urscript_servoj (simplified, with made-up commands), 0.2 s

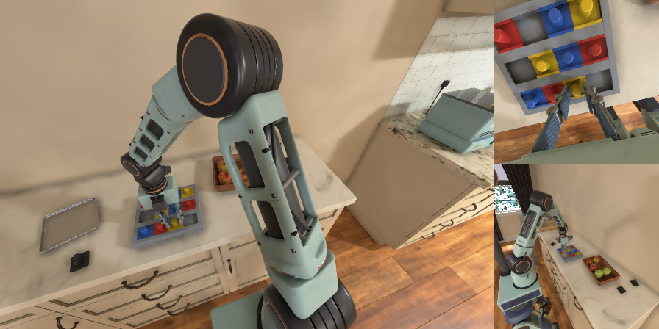R joints -13 28 26 113 -17 43 49, 397 252 61, 0 0 -100, 1 -100 0, 29. Torso joints 395. Base. Camera -1 110 636, 70 -22 -68, -30 -95 0
servoj([-0.2298, 0.4865, 0.4532, 1.9644, -0.3047, 0.7564, 0.8553])
rq_move(200)
set_torso([0.395])
set_base([0.000, 0.000, 0.0000])

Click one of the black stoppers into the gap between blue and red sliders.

servoj([-0.2238, 0.4716, 0.4597, 1.9622, -0.2951, 0.7716, 0.8475])
